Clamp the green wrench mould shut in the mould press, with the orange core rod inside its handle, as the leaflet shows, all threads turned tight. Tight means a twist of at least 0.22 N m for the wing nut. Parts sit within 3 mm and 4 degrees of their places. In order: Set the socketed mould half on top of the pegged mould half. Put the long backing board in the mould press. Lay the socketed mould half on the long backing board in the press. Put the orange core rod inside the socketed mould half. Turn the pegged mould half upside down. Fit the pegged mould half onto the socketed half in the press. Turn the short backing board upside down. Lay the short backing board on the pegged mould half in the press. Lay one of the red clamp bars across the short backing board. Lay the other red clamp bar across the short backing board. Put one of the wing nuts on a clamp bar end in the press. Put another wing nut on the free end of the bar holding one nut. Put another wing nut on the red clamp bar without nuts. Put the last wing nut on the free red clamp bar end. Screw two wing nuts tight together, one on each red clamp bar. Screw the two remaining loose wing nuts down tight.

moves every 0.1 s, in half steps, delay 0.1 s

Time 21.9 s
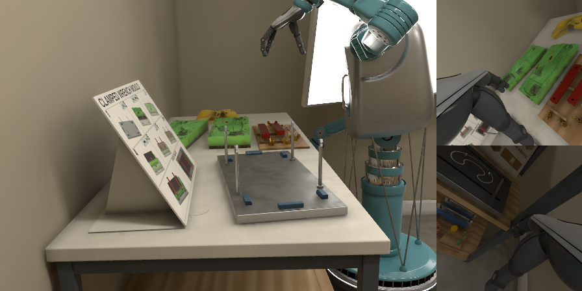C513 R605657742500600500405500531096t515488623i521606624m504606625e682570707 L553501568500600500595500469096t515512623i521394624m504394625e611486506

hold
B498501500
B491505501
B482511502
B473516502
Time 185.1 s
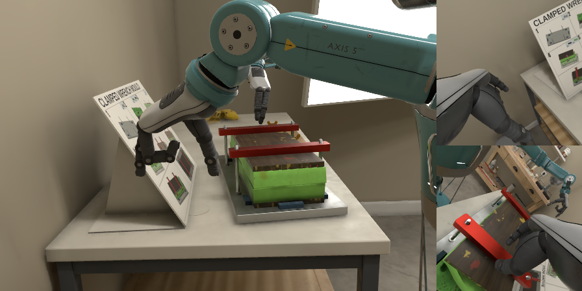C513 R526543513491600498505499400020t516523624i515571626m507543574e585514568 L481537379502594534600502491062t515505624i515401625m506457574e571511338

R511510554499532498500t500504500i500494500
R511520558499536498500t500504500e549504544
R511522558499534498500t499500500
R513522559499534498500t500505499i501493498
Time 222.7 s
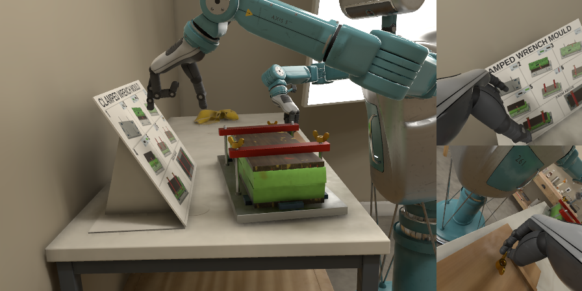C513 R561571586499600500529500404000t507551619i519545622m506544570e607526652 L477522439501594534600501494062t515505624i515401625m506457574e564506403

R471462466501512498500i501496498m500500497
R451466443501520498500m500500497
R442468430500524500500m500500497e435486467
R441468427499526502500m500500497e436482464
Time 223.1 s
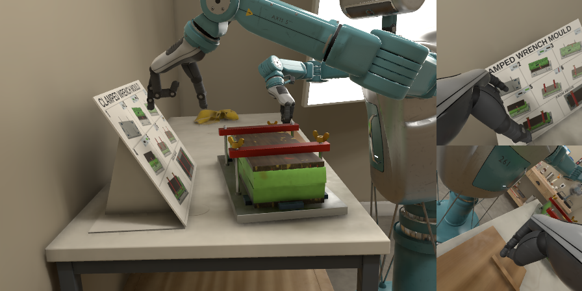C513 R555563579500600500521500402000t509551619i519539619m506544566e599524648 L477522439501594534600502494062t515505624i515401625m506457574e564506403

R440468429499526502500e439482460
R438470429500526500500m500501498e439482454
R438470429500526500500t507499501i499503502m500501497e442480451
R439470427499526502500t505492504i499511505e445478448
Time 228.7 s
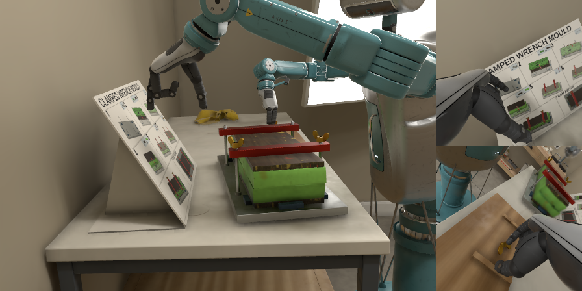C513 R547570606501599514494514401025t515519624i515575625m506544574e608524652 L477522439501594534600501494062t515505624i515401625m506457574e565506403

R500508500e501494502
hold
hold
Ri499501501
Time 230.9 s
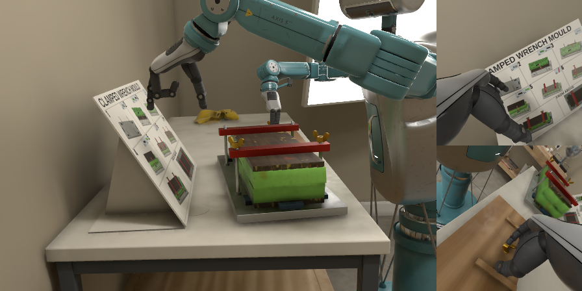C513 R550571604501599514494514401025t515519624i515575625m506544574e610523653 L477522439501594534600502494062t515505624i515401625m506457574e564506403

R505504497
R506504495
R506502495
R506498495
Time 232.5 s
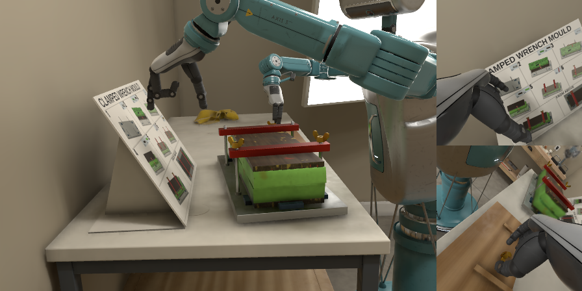C513 R551565603501599514494514401025t515519624i515575625m506544574e611522654 L477522439501594534600502494062t515505624i515401625m506457574e564506403

R469498520
R481498513
R494500505
hold
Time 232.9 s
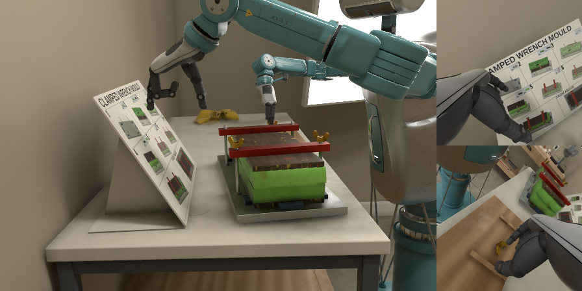C513 R546565607501599514494514401025t515519624i515575625m506544574e607522652 L477522439501594534600501494062t515505624i515401625m506457574e564506403

hold
R497496503500510500500 L502500499
R496488507500520500500 L504500499
R495482509500528500500 L506500500
R493480510499534502500 L506500500
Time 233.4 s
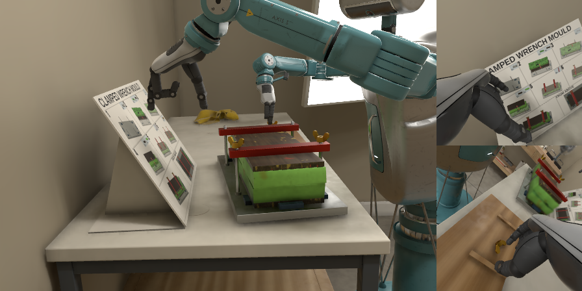C513 R546564607502599514487514402025t515519624i515575625m506544574e608522653 L477522439501594534600501494062t515505624i515401625m506457574e565507403

R492480512499536502500 L505500497
R492480512499538502500 L505500497
R494478513500538500500 L507500498
R492478512499536502500e519484506 L506500500
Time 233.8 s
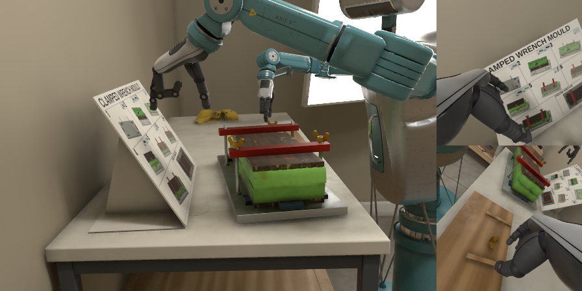C513 R544560610505599513462514409025t515519624i515575626m506544574e612520654 L478522439501594534600502494062t515505624i515401625m506457574e566507402

R492480512499536502500 L506500500
R492480512499538502500 L504500499
R494480513498538499500 L505500497
R494478513498536499500 L507500498
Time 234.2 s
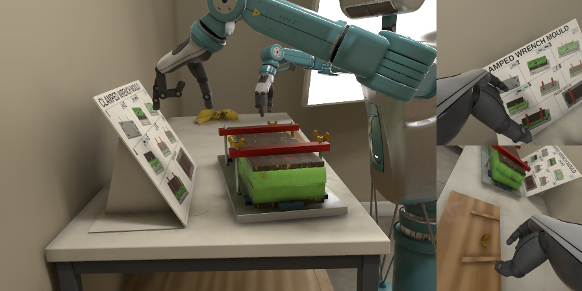C513 R543555612507599511438513423025t515519624i515575626m506544574e616518655 L480522439501594534600502494062t515505624i515401625m506457574e567507401

R493478510499536502500
R493478510499536502500 L504500499
R492478512500536500500 L506500500
R494478513500538500500 L507500498
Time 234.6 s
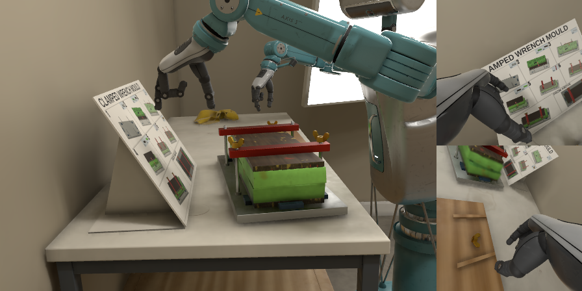C513 R541550615509599507419512443025t515519624i515575625m506544574e618516656 L481522438501594534600502494062t515505624i515401625m506457574e568507401

R494480513499538502500 L505500497
R494480513499536502500 L506500500
R492480512500536500500 L506500500
R492478512500536500500 L505500497
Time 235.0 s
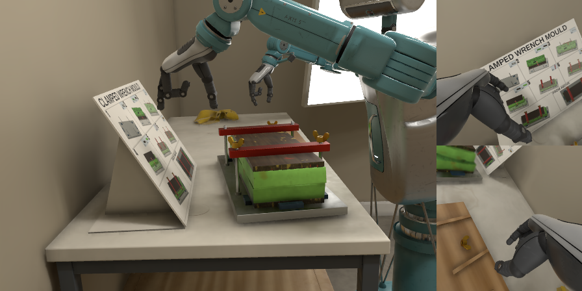C513 R540546618510599504406511468025t515519624i515575625m506544574e619515656 L482522438501594534600502494062t515505624i515401625m506457574e569508400

R492478512500536500500 L505500497
R494478513499538502500 L506498500
R494480513499538502500e494488498 L506498500
R494480513502536501500e490484497 L506500500
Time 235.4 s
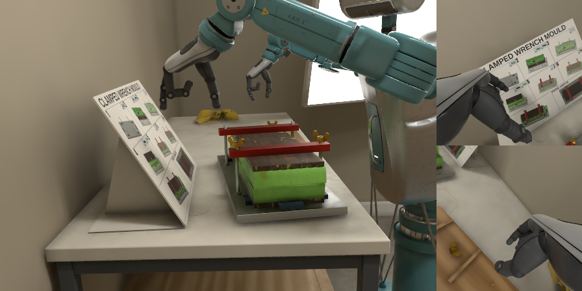C513 R538541620511599501401511495025t515519624i515575626m506544574e617513655 L483522438501594534600502494062t515505624i515401625m506457574e570508399

R495482511502530501500 L504502499
R496488507500524500500 L504502499
R497494503
R499496502500504500500
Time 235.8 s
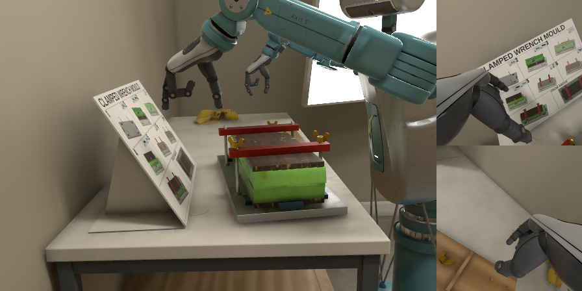C513 R537538622510599498402510518025t515519624i515575625m506544574e615511655 L485522438501594534600502494062t515505624i515401625m506457574e571508399

hold
R500500500
B500501499
B498508496
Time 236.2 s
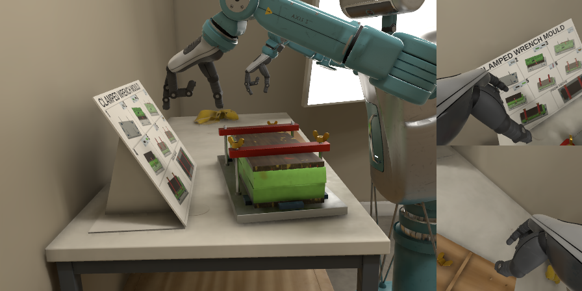C513 R537537623510599498402510520025t515519624i515575626m506544574e615511655 L485522438501594534600501494062t515505624i515401625m506457574e571508399

B494521489
B490536481
B487547475
B486553472
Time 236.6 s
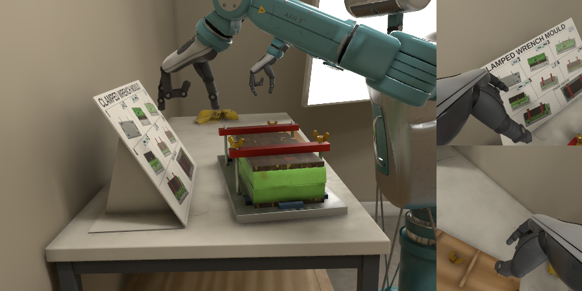C513 R542537616510599498403510524025t515519624i515575626m506544574e620511647 L482522433502594534599501489062t515505624i515401625m506457574e568508392

B486553472
B487548475
L500500500 B490539480
B494526486
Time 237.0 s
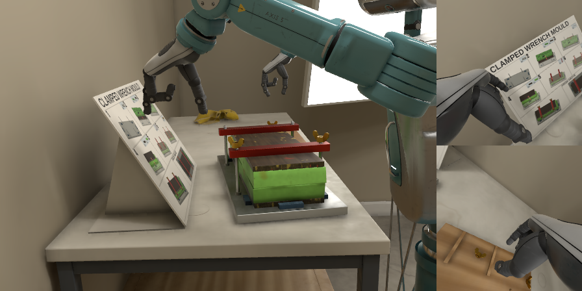C513 R551537600510599497406510531025t515519624i515575625m506544574e632511625 L477522423505594534598501481062t515505624i515401625m506457574e558508376

B497510493
hold
hold
hold
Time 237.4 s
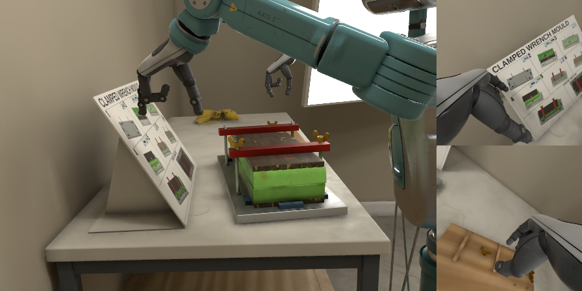C513 R554537598510599497406510533025t515519624i515575626m506544574e635511618 L475522423506594534598501479062t515505624i515401625m506457574e555508371

hold
hold
hold
R500536500
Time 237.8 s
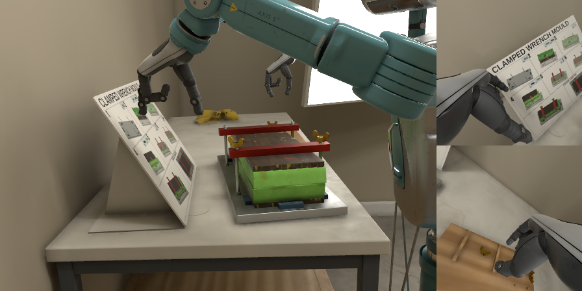C513 R553537598510599497406510533025t515519624i515575626m506544574e635511619 L475522422506594534598502479062t515505624i515401625m506457574e555508371

R499572502
R499586504
R497584503
R498584501
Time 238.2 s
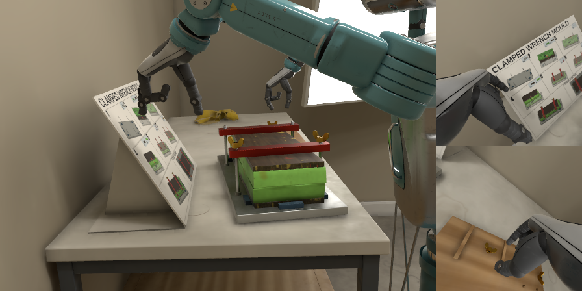C513 R553552598510599497406510533025t515519624i515575625m506544574e638515619 L475522422506594534598501479062t515505624i515401625m506457574e555508371

R499578502
R502548501
R500516500
R500502500
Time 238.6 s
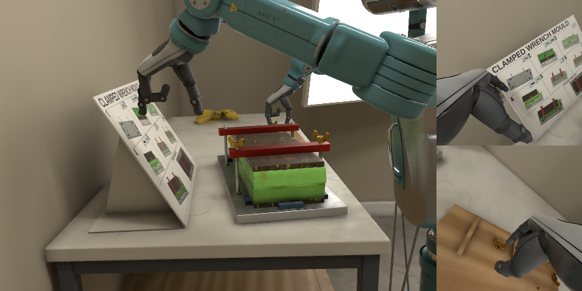C513 R553565599510599497406510533025t515519624i515575626m506544574e639519619 L475522422506594534598501479062t515505624i515401625m506457574e555508371

hold
R500500500
hold
R499506498
R499520496500498500500
R499526496
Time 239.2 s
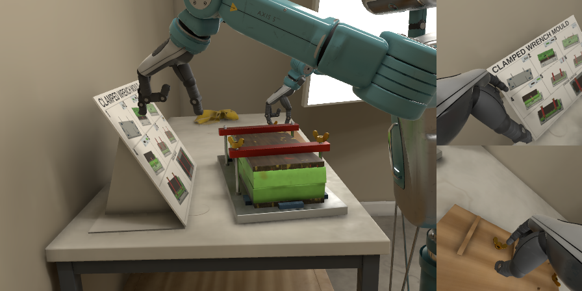C513 R553565598510599497406510533025t515519624i515575626m506544574e639519619 L475522422506594534598502479062t515505624i515401625m506457574e555508371

R501524498
R501518498
R501512498
hold
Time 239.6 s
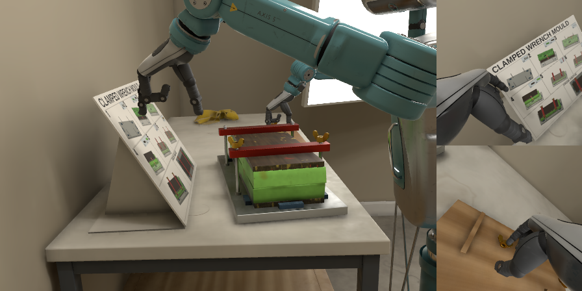C513 R553570598510599497406510532025t515519624i515575625m506544574e639521619 L475522422506594534598501479062t515505624i515401625m506457574e555508371

R500502500
hold
hold
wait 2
R499502502
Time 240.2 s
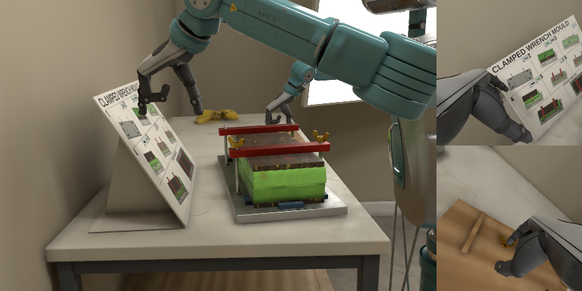C513 R553571598510599497406510532025t515519624i515574625m506544574e639521619 L475522422506594534598502479062t515505624i515401625m506457574e555508371

hold
R502502501
hold
hold
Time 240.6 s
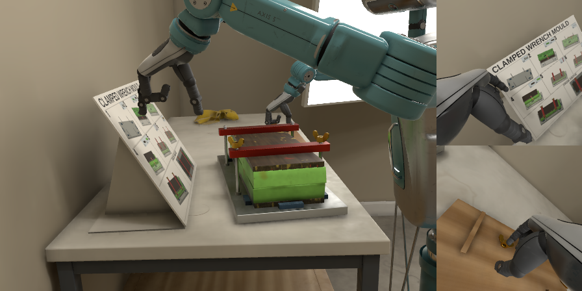C513 R553571598510599497406510532025t515519624i515575625m506544574e640521619 L475522422506594534598501479062t515505624i515401625m506457574e555508371

R502502499
R507504498
R509504497
R511504497i501498499
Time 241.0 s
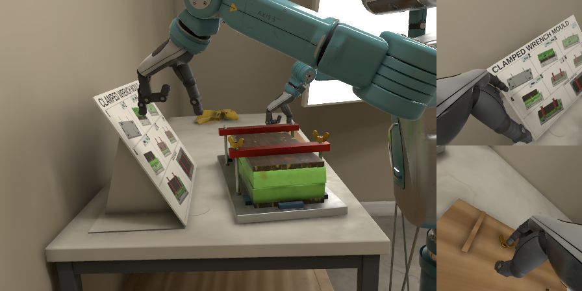C513 R553571598509600497406510532026t515519624i515575626m506544574e640521619 L475522422506594534598501479062t515505624i515401625m506457574e555508371

R509504499
hold
Ri500499500
R500502500
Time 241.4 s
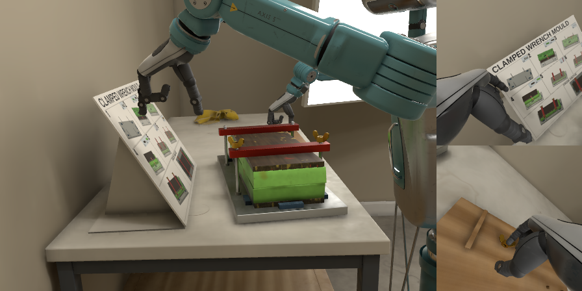C513 R555571597509600497406510532025t515519624i516573625m506544574e641521619 L475522422506594534598502479062t515505624i515401625m506457574e555508371

Ri499500501
hold
Ri499501501
hold
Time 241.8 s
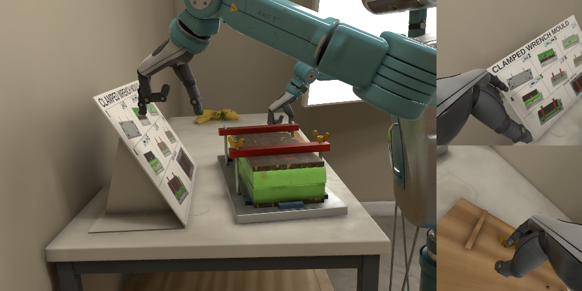C513 R555571597509600497406510532025t515519624i515573625m506544574e641521619 L475522422506594534598502479062t515505624i515401625m506457574e555508371

hold
hold
hold
R504504499i500501500
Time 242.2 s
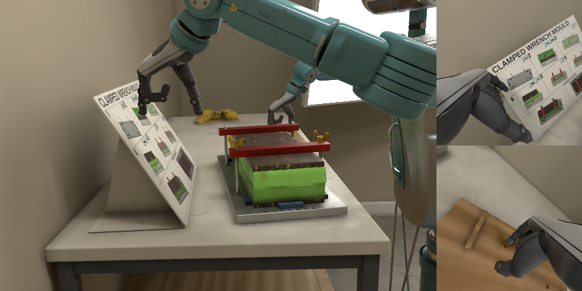C513 R555571597509600497406510532025t515519624i515574626m506544574e641521619 L475522422506594534598502479062t515505624i515401625m506457574e555508371

R507504498
R511504499
R513504498
R513506498i500499500
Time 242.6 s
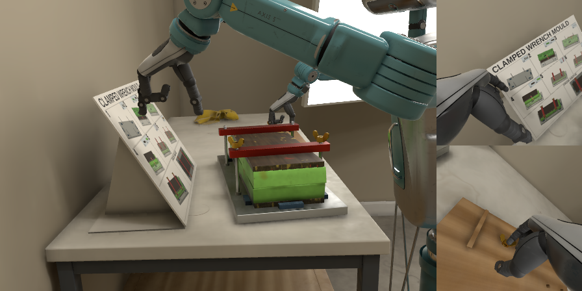C513 R556571596509600497406510532025t515519624i515575626m506544574e642521619 L475522422506594534598502479062t515505624i515401625m506457574e555508371

R511506499
R509506499i500501500
R505504497
R504504499
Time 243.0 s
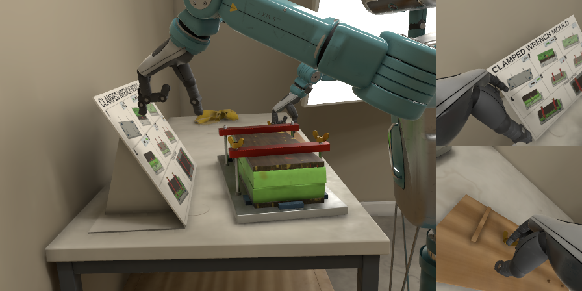C513 R558572596510599497406510532025t515519624i515574625m506544574e644521619 L475522422506594534598501479062t515505624i515401625m506457574e555508371

hold
hold
R501500498
hold
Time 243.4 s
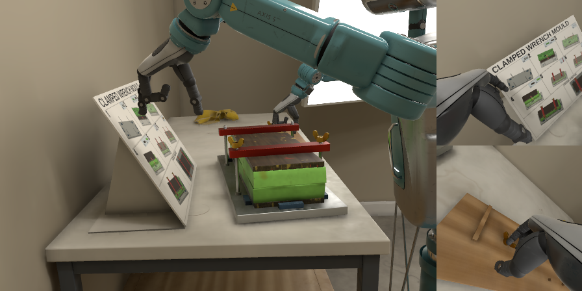C513 R559572596510599497406510532025t515519624i515574625m506544574e645521619 L475522422506594534598502479062t515505624i515401625m506457574e555508371

R500500500
hold
R502498501
R502496499
R504488499
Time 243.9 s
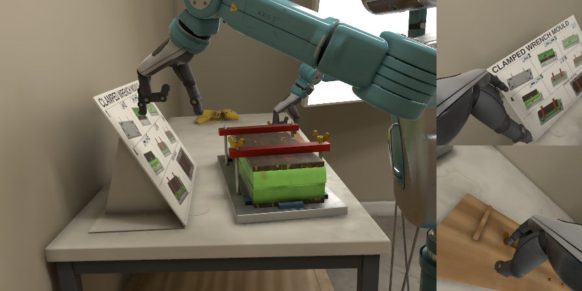C513 R559572596510599497406510532025t515519624i515574625m506544574e645521619 L475522422506594534598502479062t515505624i515401625m506457574e555508371

R504482499t500502500i500497500
R499476504499500502500t500508500i500492500
R491476508501500504500t500503500i500497500
R481482519502500507500t501514498i501487497m500500498
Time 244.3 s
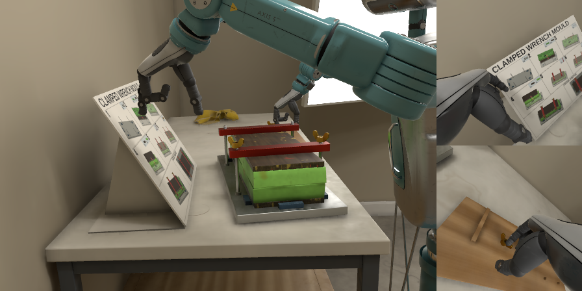C513 R559568596509600497406509532019t515523624i515570626m506544574e646520619 L475522422506594534598502479062t515505624i515401625m506457574e555508371

R472490529503500511500t500502500i500496500m500500501
R471496527505500512500t500502500i500497500m500500501e498494501
R477498520503500509500i500502501m500500501
R486498512t501512497i501488496m500500498
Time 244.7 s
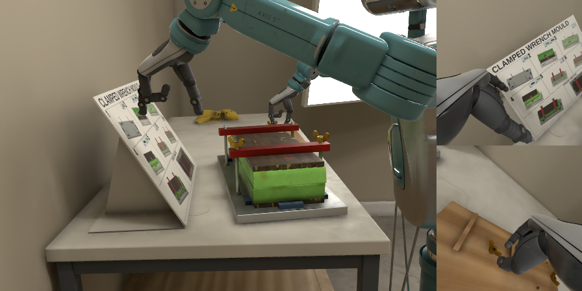C513 R554566601502600499405502532012t515528624i516565625m506544574e645519619 L475522422506594534598501479062t515505624i515401625m506457574e555508371

R496500505t500500501i499499500m499500500
Rt500503500i500497500
Rt501509498i501492498m500500498
R500500500502502501500t500498501i500503501m500500501
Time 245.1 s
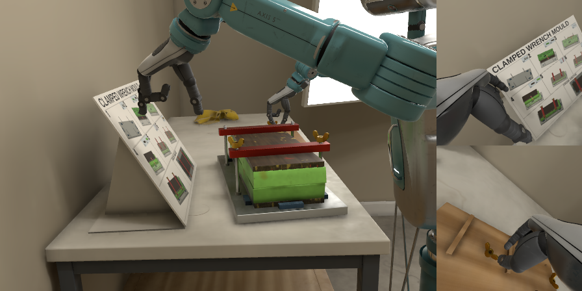C513 R553566602500600499405500533006t515531624i516561624m506544574e645519619 L475522422506594534598502479062t515505624i515401625m506457574e555509371

R502504501502510501500m500500501
R502508499500520500500
R502510499500528500500i499504501
R502514499500532500500t500499500
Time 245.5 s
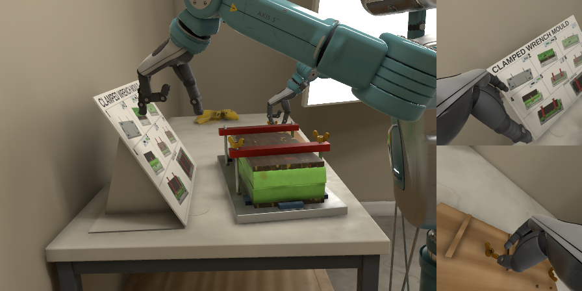C513 R553567602500600500409500542008t515530625i516563625m506544575e644519619 L475522422506594534598501479062t515505624i515401625m506457574e555509371

R502518499500530500500
R500522500502526501500
R500526500502516501500
R500526500
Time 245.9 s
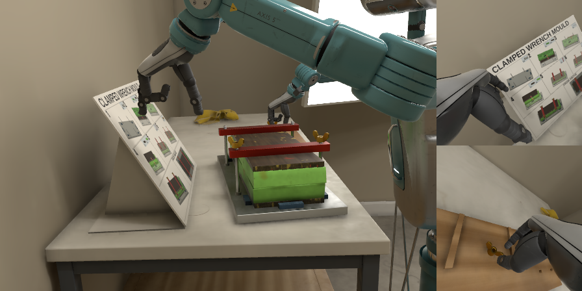C513 R553571602499600501420499560009t515530624i515564626m506544575e640521619 L475522422506594534598501479062t515505624i515401625m506457574e555509371

R500516500
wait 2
Rt500503500i500497500
Rt500506500i501495500
Ri501494500
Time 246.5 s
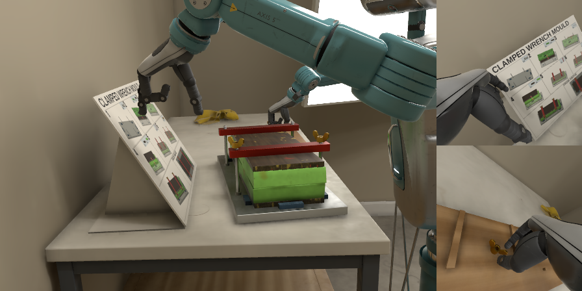C513 R553574602500600501421499561009t515530624i515563626m506544575e640522619 L475522422506594534598502479062t515505624i515401625m506457574e555509371

Rt500505500i501494500
Rt500505500i500494500
Rt500505500i500494500
Rt500505500i501494500
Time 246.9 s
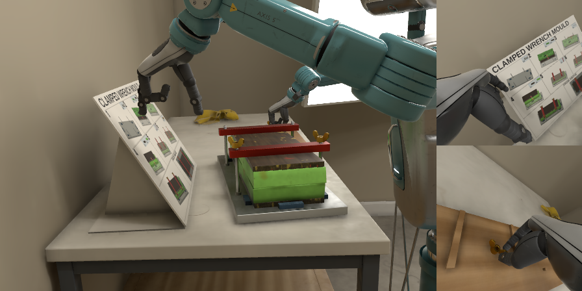C513 R553574602500600501421499561000t515536625i516556626m506544575e640522619 L475522422506594534598502479062t515505624i515401625m506457574e555509371

Rt500501499i501497499
Rt501508497i502491496m500500498
Rt501516494i502485494m500500497
R501498498t503523491i503483492
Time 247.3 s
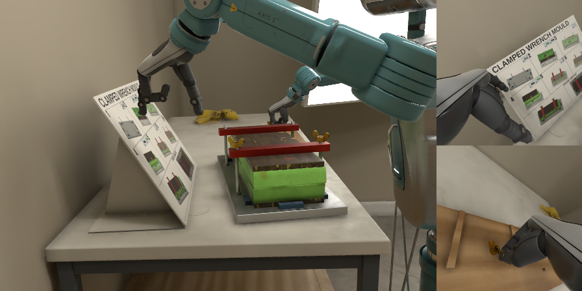C513 R553574602500600501421499561000t515537625i517552626m506544574e640522619 L475522422506594534598501479062t515505624i515401625m506457574e555509371

R500486500i503485493m500500497
R500476500m500500497
R500482500t503520492i503483492m501500497
Rt503518492i504481491m501500497
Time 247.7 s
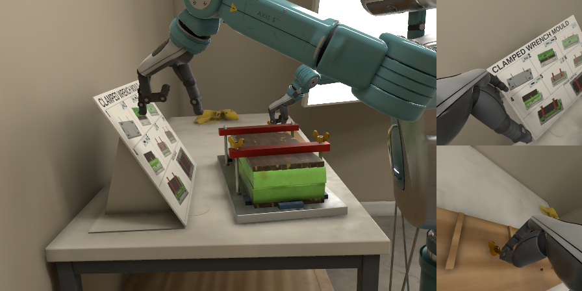C513 R553571602500600501420499561000t515540624i516553626m506544570e640521619 L475522422506594534598501479062t515505624i515401625m506457574e555509371

hold
R500500500m500500497
R500498500
R500488500t504518493m500500497
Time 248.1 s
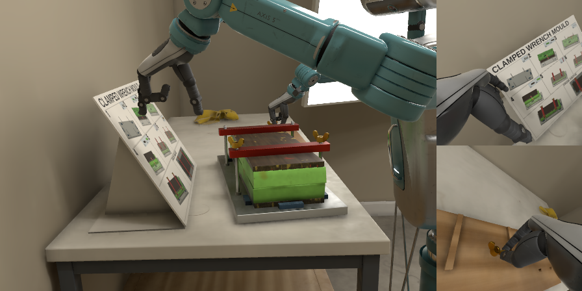C513 R553570602500600501421499561000t514540624i516553625m507544567e640521619 L475522422506594534598501479062t515505624i515401625m506457574e555509371

R499476498500498500500
R492470485500492500500m500501497
R484470472500486500500
R469474451500476500500
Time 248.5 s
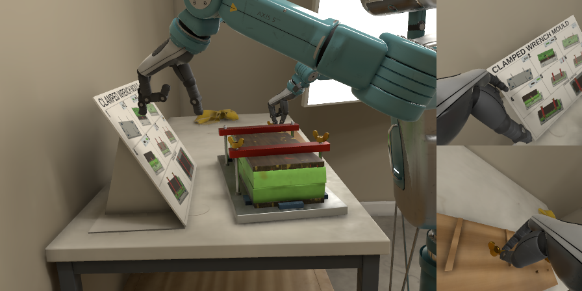C513 R553566601499600501419499559000t515540624i516552625m507544564e639520619 L475522422506594534598502479062t515505624i515401625m506457574e555509371

R458474433500466500500
R452474425500462500500
R452474425500462500500e443490489
R454474425500462500500
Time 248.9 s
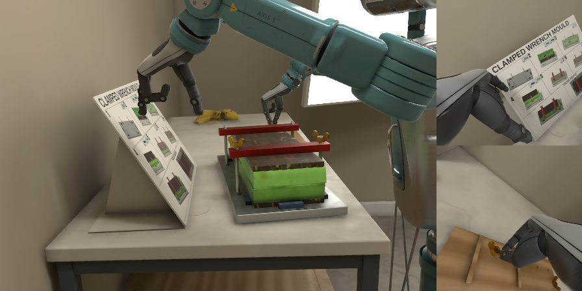C513 R544560588500600501408499539000t515540624i516552625m507545563e629520618 L475522422506594534598501479062t515505624i515401625m506457574e555509371

R454474425500462500500
R452476425498462499500
R452474425498462499500
R455472423500462500500
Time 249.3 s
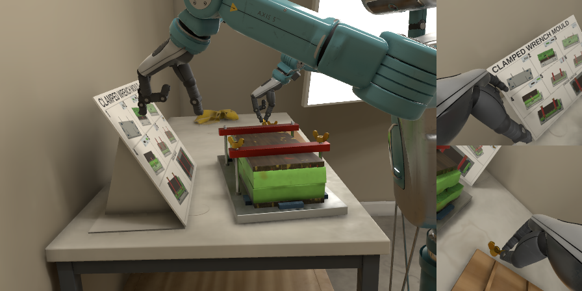C513 R534555572500600501401500511000t515540624i516552625m507545563e615518614 L475522422506594534598501479062t515505624i515401625m506457574e555508371

R455472423500462500500e440486469
R452474425499462502500e442484465
R454474425499462502500
R454474425500462500500
